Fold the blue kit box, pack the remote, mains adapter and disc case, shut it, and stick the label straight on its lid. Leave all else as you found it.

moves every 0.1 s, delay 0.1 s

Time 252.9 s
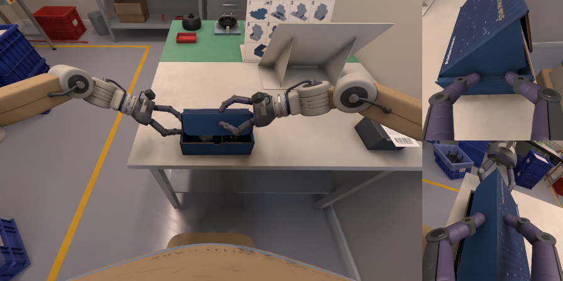C555 R507597335412544519500459591024t500482643i500523645e610562283 L472613342583556501501500400036t500526646i500474646e394555290 E500554

R501511499513500498500t500489503i500504502e504506494
R501510499512501498500t500490503i500504502e503507494 Li500499501
R500506499508501499500t500493502i500501501 Lt500501500
Rt500496501 Li500499501
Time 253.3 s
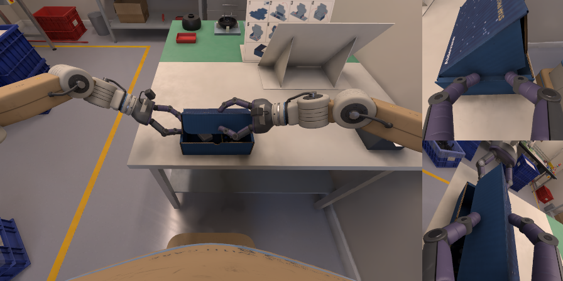C555 R507600335413541528499443582043t500472646i500531647e612564281 L472613342583556501501500400036t500526646i500474646e394555290 E500554

hold
Rt500501500i500496499
R500502499501500500500t500509498i500487497 Lt500500501
R499507497507501498500t500517495i500477493
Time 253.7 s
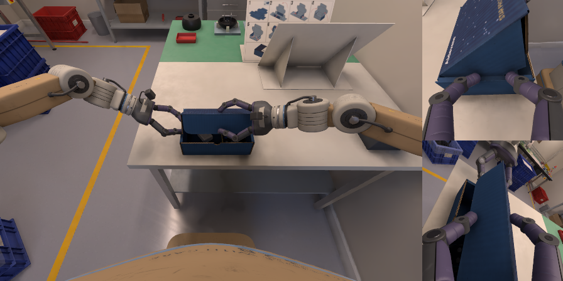C555 R507600335413541529499441581045t500471646i500532647e612564280 L472613342583556501501500400036t500527646i500475646e394556290 E500554

R499513494512503495500t500523492i500466487
R500516491509505494500t500520492i500462485 Li500498501
R500518489502505494500t500512496i500460484
R500520488495503494500t500508497i500461486 Li500498501
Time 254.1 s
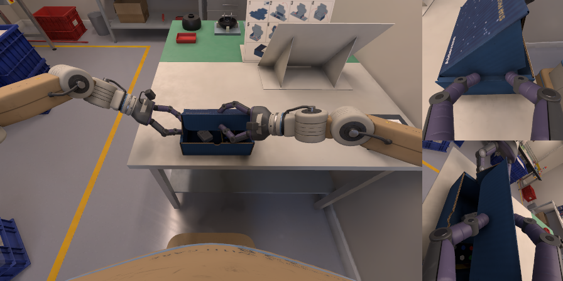C555 R507602334418540541501430572029t500488641i500534646e613568278 L472613342583556500500500400036t500527646i500474647e394555291 E500554

R501523487491502494500
R501522488491500495500
Rt500502499i500454485
Li500498501
